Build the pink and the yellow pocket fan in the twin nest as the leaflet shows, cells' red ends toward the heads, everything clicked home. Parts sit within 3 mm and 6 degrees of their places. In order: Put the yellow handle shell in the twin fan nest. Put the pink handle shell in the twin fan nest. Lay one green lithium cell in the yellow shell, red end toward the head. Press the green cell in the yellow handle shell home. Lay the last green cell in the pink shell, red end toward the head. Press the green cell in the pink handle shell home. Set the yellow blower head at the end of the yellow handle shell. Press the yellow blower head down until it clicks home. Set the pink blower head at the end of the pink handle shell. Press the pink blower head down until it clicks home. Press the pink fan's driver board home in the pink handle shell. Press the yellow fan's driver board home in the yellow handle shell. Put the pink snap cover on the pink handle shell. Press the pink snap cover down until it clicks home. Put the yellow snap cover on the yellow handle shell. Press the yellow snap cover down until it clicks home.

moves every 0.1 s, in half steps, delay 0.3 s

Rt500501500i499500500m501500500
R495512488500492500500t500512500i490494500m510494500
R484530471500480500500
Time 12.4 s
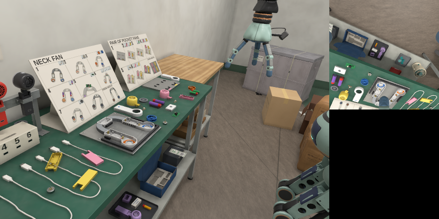C525 R581548460501600500450500413142t500418647i571541647m429541647e662455470

R474550451500466500500t500510499i491495499m509495499
R467566436500454500500t500507499i491495499m509495499
R465572428500450500500t500506500i490495500m510495500
R464576425499448502500t500505500i490494500m510494500
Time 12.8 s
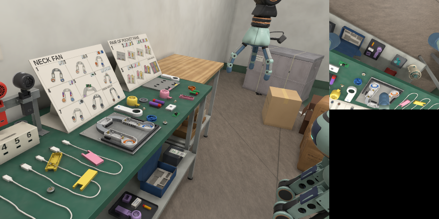C525 R580551457501600500456500410128t500428647i562536647m438536647e659456469

R465574428499448502500t500506500i489494500m511494500
R463576427499446502500t500507500i490494500m510494500
R461576426499448502500t500508500i490494500m510494500
R463574427499448502500t500509500i490494500m510494500
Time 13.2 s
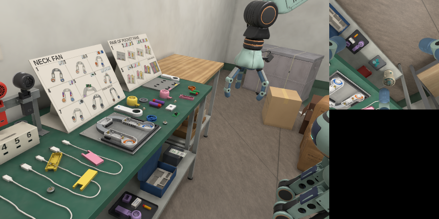C525 R572566442501600500492500400106t500436647i551530647m449530647e646464462

R465570431499450502500t500509500i490494500m510494500
R469564437499456502500t500509500i495497500m505497500
R474554449499464502500t500511500i496497500m504497500
R479542459499470502500t500512500i496498500m504498500
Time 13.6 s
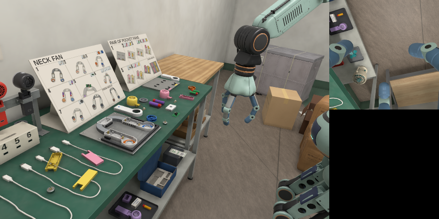C525 R564583426501600500532500405081t500446646i539523647m461523647e633476453

R487528474499480502500t500504500i493496499m507496499
R494512490t500516496i476486491m524486491
Rt500506499i493496498m507496498
Rt500519495i484491493m516491493
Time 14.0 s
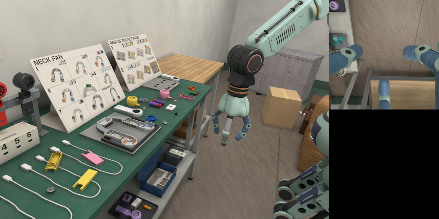C525 R558596413501600501559500420059t500461647i532518647m468518647e625487445

Rt500495502i513508504m487508504
B501501500
Rm486508505 B505503500
B512507500
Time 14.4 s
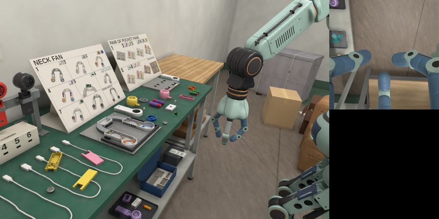C525 R557597413500600500561500420025t500475643i516509641m484509641e624489444

Ri502501501 B519512500
R496502500 B525516500
B531520500
B536523501
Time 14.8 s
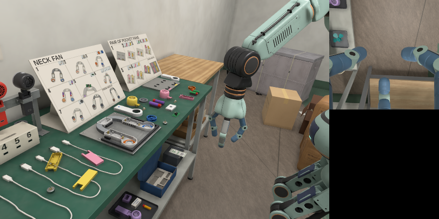C525 R554596413500600500560500420054t500465646i530518646m470518647e622489444

B540526501
B545529500
B549531500
B553534500
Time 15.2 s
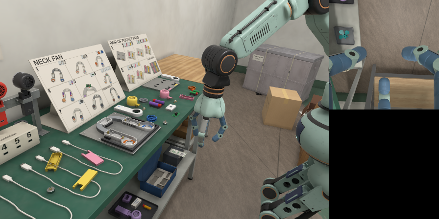C525 R537596412500600500561500420055t500464647i531518647m470518647e606488443

B554535501
B557537501
B558537500
B558537500
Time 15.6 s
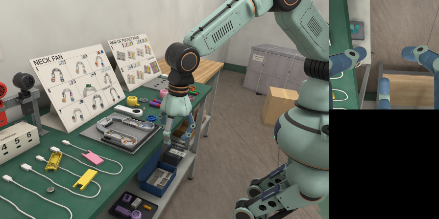C525 R510597410500600500561500420055t500464647i531518647m470518647e581488442

B559538501
B558537501
B557536500
B554535500
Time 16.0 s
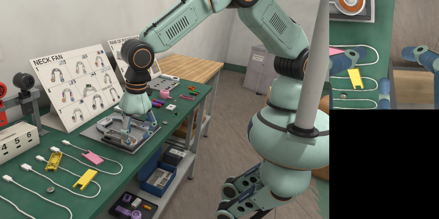C525 R480597409500600500561500421055t500464647i531518647m470518647e550488440

B551533500
B547530501
B543527501
B538524500
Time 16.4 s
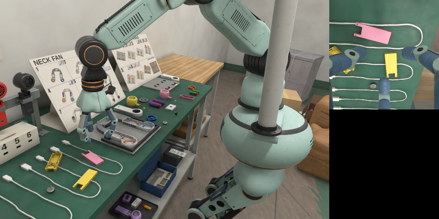C525 R451597407500600500561500421055t500464647i531518647m470518647e521488439

B533521500
B528518500
B521514500
B515510500
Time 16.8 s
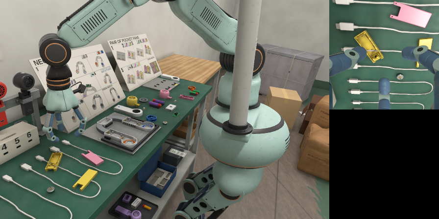C525 R429597406500600500561500421055t500464647i531518647m470518647e498489437

B508505500
hold
hold
hold
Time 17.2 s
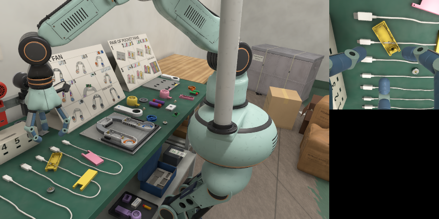C525 R419597405500600500561500421055t500464647i531518647m470518647e486489437

hold
hold
hold
hold
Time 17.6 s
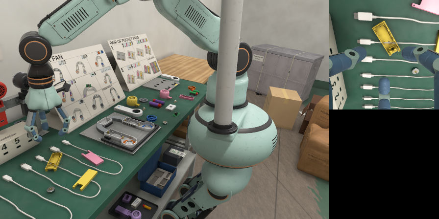C525 R419597405500600500561500421055t500464647i531518647m470518647e486489437

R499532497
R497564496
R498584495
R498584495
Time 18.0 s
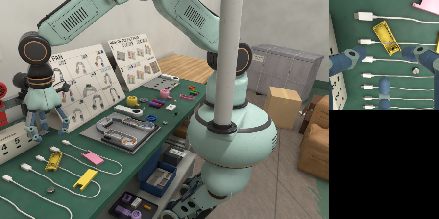C525 R419597405500600500561500421055t500464647i531518647m470518647e486488437

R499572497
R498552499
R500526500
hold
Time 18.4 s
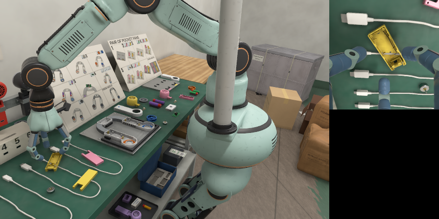C525 R419615404501600500561500421055t500464647i531518647m470518647e481498434

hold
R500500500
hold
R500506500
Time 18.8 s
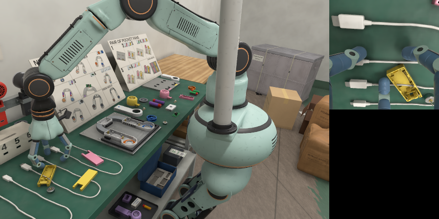C525 R419620404500600500561500421055t500464647i531518647m470518647e479502433

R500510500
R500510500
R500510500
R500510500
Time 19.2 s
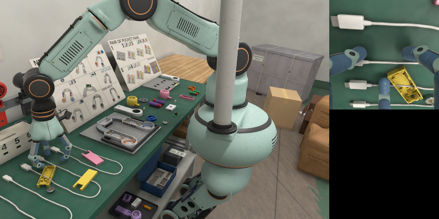C525 R419621404500600500561500421055t500464647i531518647m470518647e479502433

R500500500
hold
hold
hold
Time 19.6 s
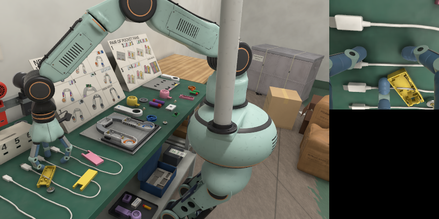C525 R419622404500600500561500421055t500464647i531518647m470517647e478504433

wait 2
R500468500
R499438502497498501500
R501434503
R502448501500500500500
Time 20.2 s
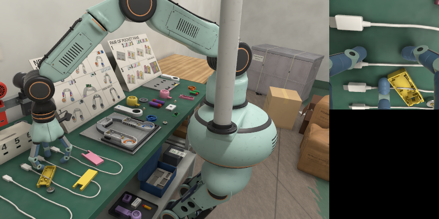C525 R419622404500600500561500421055t500464647i531518647m469518647e478503433

R501472498
hold
R500500500
hold
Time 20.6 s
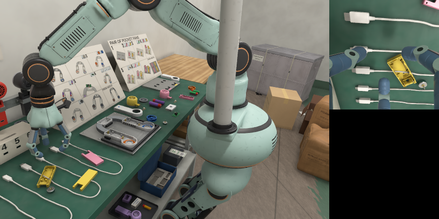C525 R419609404499600499561500421055t500464647i531518647m469518647e482495435

R500502496
R502512471
R505522446
R507528430
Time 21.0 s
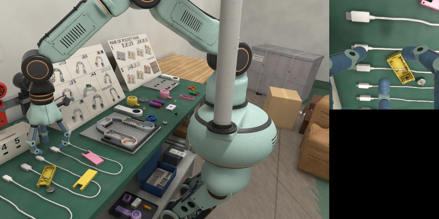C525 R419608404500600499561500421055t500464647i531518647m469518647e482494435

R507534429
R506538453500498500500
R503538481
R501524498500500500500
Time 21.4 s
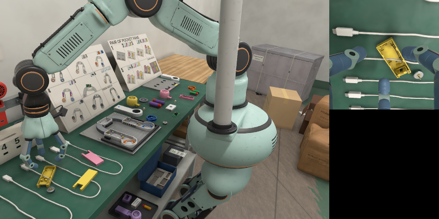C525 R420613392500600500561500421055t500464647i531518647m469518647e482500429

R500508500
hold
hold
hold
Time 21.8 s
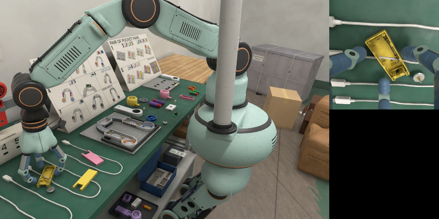C525 R420619388500600500562500421055t500464647i531518647m469518647e481506424

R499504502
R500508500
R500512500
R500512500
R500510500
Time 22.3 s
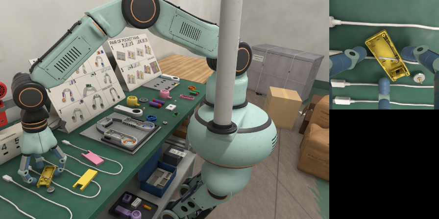C525 R420620388500600500562500421055t500464647i531518647m469518647e480506424

R500508500
R500500500
hold
hold
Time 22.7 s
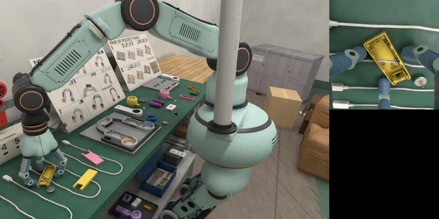C525 R421622388500600500562500421055t500464647i531518647m469518647e480508424

hold
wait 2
Rt500511500i491495500m505497500
hold
Rt500505500i495497500m505497500
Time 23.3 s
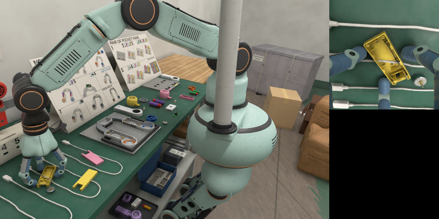C525 R421622388500600500562500421055t500464647i531518647m469518647e480508424

Ri499500500m505497500
Rm505498500
Rt500505499i494496498m504499499
Rt500509498i489494496m507497497
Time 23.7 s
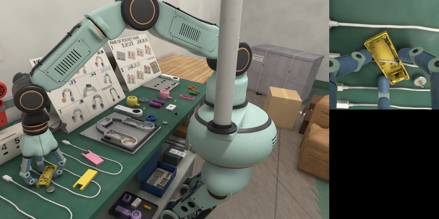C525 R421622388500600500562500421043t500472647i526515647m473515647e480508424

Ri489493496m507497497
R500490500t500506498i488493496m507497497
R500472500i489493496m506500498
R500462500
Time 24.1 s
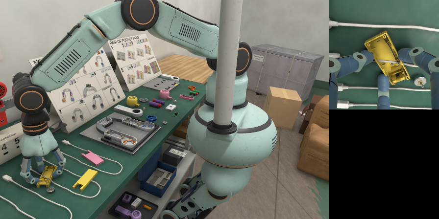C525 R421622388500600500562500421037t500476646i526515647m477512646e480508424

R500460500m505502499
R500470500
hold
Ri490492496m505503499
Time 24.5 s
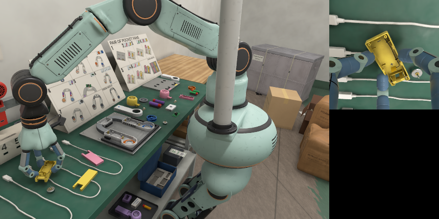C525 R421616388500600500562500421035t500477646i525515647m478510645e481504425

hold
hold
R505472507500502500500
R511448522499506502500
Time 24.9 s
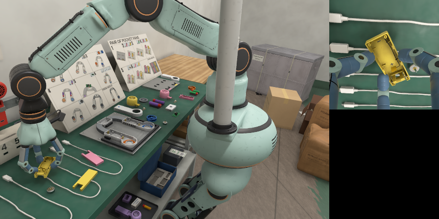C525 R421613388500600500562500421035t500477646i526515647m478511645e482502425

R524462559499516502500
R541488596498526499500
R548498611499530497500
R551500615501530498500
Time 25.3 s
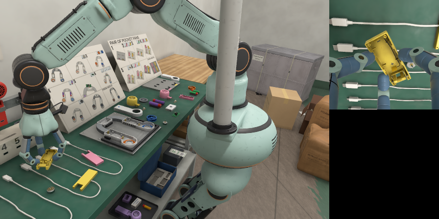C525 R422606391499600500559500419036t500477646i526515647m479511645e484497427

R552500613500530500500i488492496m504503500
R552500613500532500500
R551500615501532498500
R549502614501530498500
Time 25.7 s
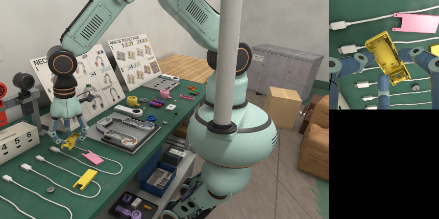C525 R433606415499600499540499408036t500477646i526515647m479511645e489483440

R548502611501530498500
R551500615499530497500
R550500612499530497500
R549500614501532498500
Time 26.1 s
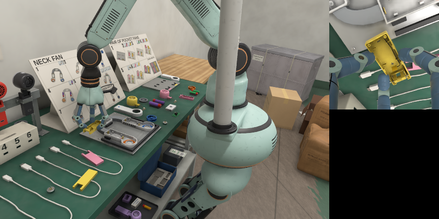C525 R444606440499600499516499401036t500477646i526515647m479512646e494475453

R549500614501532498500
R551500615501530498500
R550500612503530499500
R551500615501530498500
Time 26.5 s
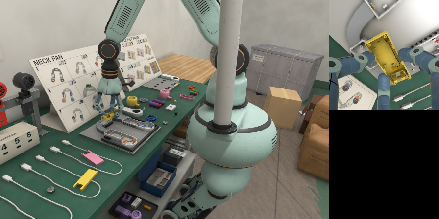C525 R456606465499600498493498400036t500477646i526515647m479512646e500469467

R549500614500530500500
R550502612501530498500
R550502612501530498500
R547500613501530498500
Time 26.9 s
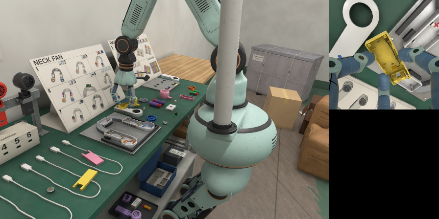C525 R467606490499600497470497405036t500477646i526515647m479512646e506467479

R550500617501532498500
R551502615501530498500
R549502614501530498500
R551500615501532498500
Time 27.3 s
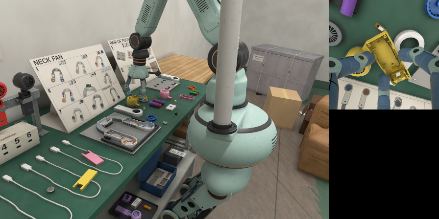C525 R478606515499600497448496414036t500477646i526515647m479512646e511467491

R551500615501532498500
R551502615502530497500
R550502617502530497500
R548500616501530498500
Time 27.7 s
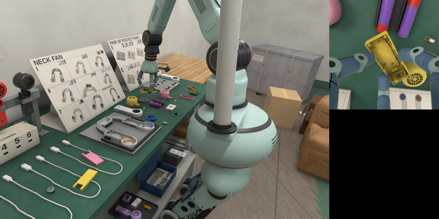C525 R489606540498600496429496429036t500477646i526515647m479512646e517470504

R550500612501530498500
R551502615501532498500
R551502615501532498500
R550502612501530498500
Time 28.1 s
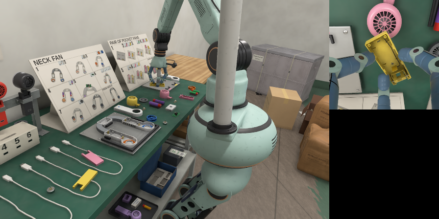C525 R500606565499600496415497447036t500477646i526515647m479512646e523475516

R549500609501530498500
R549500609501530498500
R545504600501526498500
R537510582501522498500
